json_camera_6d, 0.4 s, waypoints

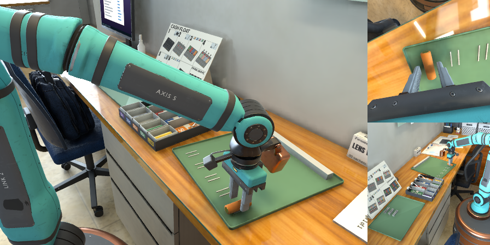R 140 195 709, 0 87 50, -42 -45 78, 37. Camera 561, 0 -87 -50
{"arm": {"position": [0.140, 0.195, 0.709], "rotation": [-0.905, 0.211, -0.369, -0.425, -0.453, 0.783], "gripper": 0.037}}

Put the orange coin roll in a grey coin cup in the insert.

{"arm": {"position": [0.140, 0.205, 0.715], "rotation": [-0.905, 0.213, -0.369, -0.426, -0.453, 0.783], "gripper": 0.037}}
